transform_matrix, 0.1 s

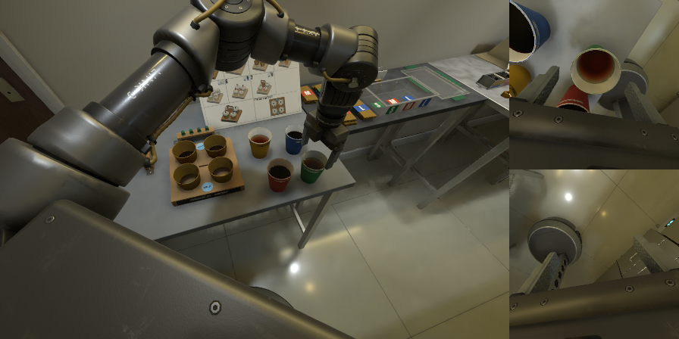R 338 -506 1060, 0 0 -100, 0 -100 0, 110. L 568 19 923, 0 0 -100, -60 -80 0, 98. Base. Head 23 53. Camera 119 29 1379, 56 24 -80, 39 -92 0
right matrix: 1.000 0.000 0.000 0.338 0.000 -1.000 0.000 -0.506 0.000 0.000 -1.000 1.060; gripper: 0.110
left matrix: 0.798 -0.602 -0.001 0.568 -0.602 -0.798 0.004 0.019 -0.004 -0.003 -1.000 0.923; gripper: 0.098
base: 0.000 0.000 0.000
head: 0.399 0.919

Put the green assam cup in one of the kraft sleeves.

right matrix: 1.000 0.000 0.000 0.339 0.000 -1.000 0.000 -0.506 0.000 0.000 -1.000 1.060
left matrix: 0.798 -0.602 -0.002 0.567 -0.602 -0.798 0.005 0.016 -0.005 -0.002 -1.000 0.904
